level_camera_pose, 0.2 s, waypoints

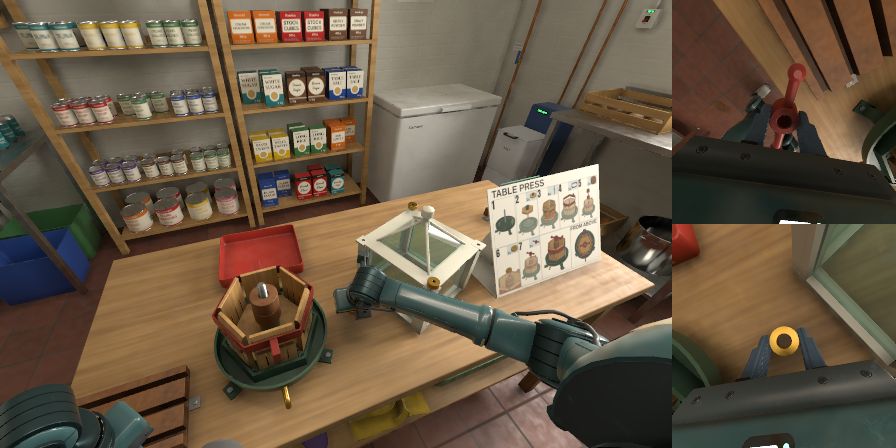R 45 608 445, -8 89 45, 98 -1 18, 38. L -297 542 101, 0 100 1, 47 0 89, 35. Base. Head -20 38. Camera 649, 0 62 79, 100 0 0
R511652361492589545598499518038 L426636275500600501547500589035 B500500500 E500500

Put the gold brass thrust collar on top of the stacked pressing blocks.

R513640356490589544597499523028 L426635275500600501547499589024
